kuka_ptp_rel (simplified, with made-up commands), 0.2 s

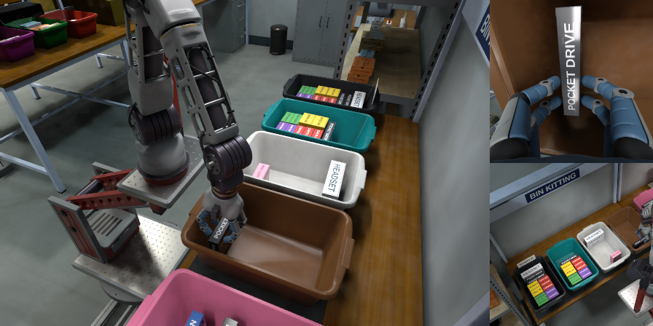R joints 29 16 131 -5 39 -26, 580 -189 100, -12 0 -99, 99 3 -12, 31, tips 18 -23 147, 18 24 146, -18 24 146, -18 -24 146. Torso joints 448. Base. Camera 836 -613 731, -31 70 -64, 92 40 0

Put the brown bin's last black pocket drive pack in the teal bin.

GRIP(22.9)
SET_thumb({thumb_x 0.0, thumb_y 2.9, thumb_z 0.0})
SET_index({index_x 0.0, index_y -2.1, index_z 0.0})
SET_middle({middle_x 0.0, middle_y -1.7, middle_z 0.0})
